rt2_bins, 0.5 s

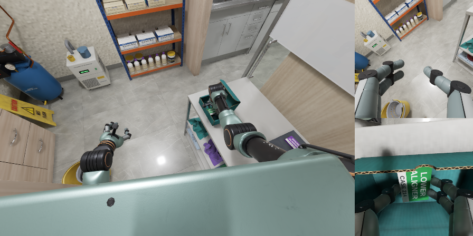R 583 -324 37, 6 -20 -98, 97 24 1, 51, tips 0 -33 145, 12 38 146, -12 32 146. L 418 239 231, 79 0 -61, -31 -87 -39, 36, tips 0 27 145, 12 -26 146, -12 -26 146. Base. Head -7 60. Camera 117 -7 805, 49 -6 -87, -12 -99 0

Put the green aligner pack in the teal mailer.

0 128 128 128 128 128 128 116 128 121 128 128 135 128 128 137 129 128 128 128 128 128 128 184 128 128 128 128 128 128 128 128 128 128 128 128 128 128
